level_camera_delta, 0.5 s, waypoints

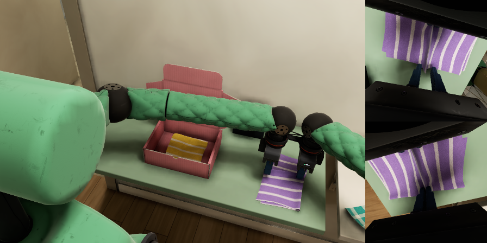R 389 846 704, 0 100 0, 36 0 93, 4. L 290 845 733, 0 100 0, -35 0 -94, 24. Base. Camera 1689, 0 66 75, 100 0 0

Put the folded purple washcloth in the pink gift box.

R500500500500500500502 L503506499499500496506 B500500500
